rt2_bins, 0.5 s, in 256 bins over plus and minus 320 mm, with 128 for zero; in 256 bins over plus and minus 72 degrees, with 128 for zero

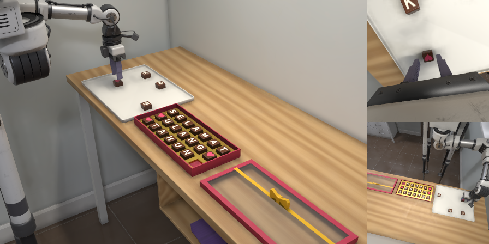R 608 341 51, 1 0 -100, -5 -100 0, 42. Base. Camera 62 -1114 706, 43 76 -50, 86 -51 -4

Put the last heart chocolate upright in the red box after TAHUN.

0 128 128 119 128 128 128 192 128 128 128
